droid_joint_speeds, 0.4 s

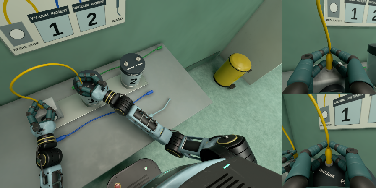R joints 17 -6 -30 95 5 -16 91, 605 75 220, 84 53 12, 54 -84 -4, 2, tips 19 -11 132, 19 7 130, -19 12 130, -19 -13 130. L joints -4 27 -6 110 -32 -8 147, 591 265 163, 98 -13 12, -13 -99 -2, 2, tips 19 11 131, 19 -7 132, -19 -12 130, -19 13 130. Torso joints 642. Base. Camera 184 105 831, 35 -33 -88, -49 -86 13

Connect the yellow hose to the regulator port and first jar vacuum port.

[0.02, -0.01, 0.01, 0.06, 0.00, -0.07, 0.00, 1.00, 0.000, 0.000, 0.000, 0.000, 0.000, 0.000, 0.000, 0.000, 0.000, 0.000, 0.000, 0.000, 0.00, 0.08, -0.02, 0.08, 0.06, -0.08, 0.01, 1.00, 0.000, 0.000, 0.000, 0.000, 0.000, 0.000, 0.000, 0.000, 0.000, 0.000, 0.000, 0.000, 0.000, 0.000, 0.000, 0.000]
